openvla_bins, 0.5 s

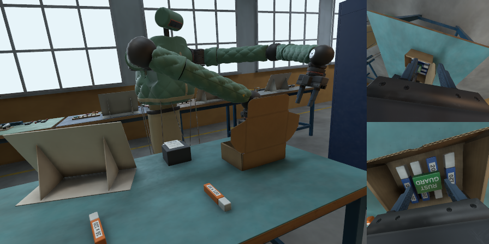R 318 107 905, 10 97 22, 93 -17 33, 80. L 553 -90 894, -20 94 26, 37 32 -87, 50. Base. Camera 1203, -10 -97 -22

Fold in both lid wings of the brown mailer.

81 84 104 124 82 117 156 128 128 128 128 128 128 117 128 128 128
